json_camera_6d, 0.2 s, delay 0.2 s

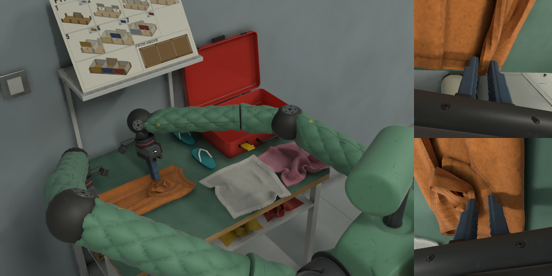R -183 135 1790, 21 92 33, -52 -18 84, 16. L -366 263 1637, 20 92 35, 53 21 -83, 15. Camera 1978, -3 -81 -58
{"right": {"position": [-0.183, 0.135, 1.790], "rotation": [-0.827, 0.350, -0.440, -0.520, -0.177, 0.836], "gripper": 0.016}, "left": {"position": [-0.366, 0.263, 1.637], "rotation": [0.828, -0.346, 0.442, 0.526, 0.205, -0.825], "gripper": 0.015}}

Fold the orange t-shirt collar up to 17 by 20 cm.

{"right": {"position": [-0.193, 0.123, 1.800], "rotation": [-0.827, 0.352, -0.439, -0.546, -0.312, 0.777], "gripper": 0.016}, "left": {"position": [-0.374, 0.255, 1.648], "rotation": [0.828, -0.347, 0.441, 0.545, 0.309, -0.779], "gripper": 0.015}}
